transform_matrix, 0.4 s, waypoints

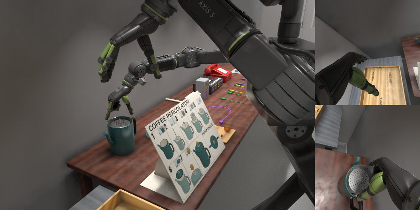R 646 -161 965, 2 0 -100, 87 49 2, 71, tips 15 -12 123, 15 105 124, 6 43 76, -10 40 66, -22 39 59. L 490 309 1284, 0 0 -100, -100 0 0, 96, tips 15 12 123, 21 -106 124, 4 -106 125, -13 -107 122, -28 -104 102. Base. Camera 391 873 1441, 7 -92 -38, -100 -6 -3
right matrix: -0.487 0.873 0.021 0.646 0.873 0.487 0.000 -0.161 -0.011 0.019 -1.000 0.965; gripper: 0.071; thumb: 0.015 -0.012 0.123; index: 0.015 0.105 0.124; middle: 0.006 0.043 0.076; ring: -0.010 0.040 0.066; little: -0.022 0.039 0.059
left matrix: 0.000 -1.000 -0.002 0.490 -1.000 0.000 -0.002 0.309 0.002 0.002 -1.000 1.284; gripper: 0.096; thumb: 0.015 0.012 0.123; index: 0.021 -0.106 0.124; middle: 0.004 -0.106 0.125; ring: -0.013 -0.107 0.122; little: -0.028 -0.104 0.102
base: 0.000 0.000 0.000

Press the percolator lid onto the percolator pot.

right matrix: -0.547 0.837 0.024 0.620 0.837 0.547 0.004 -0.186 -0.009 0.022 -1.000 0.982; gripper: 0.047; thumb: 0.015 0.006 0.124; index: 0.015 0.090 0.125; middle: 0.006 0.043 0.075; little: -0.021 0.039 0.059
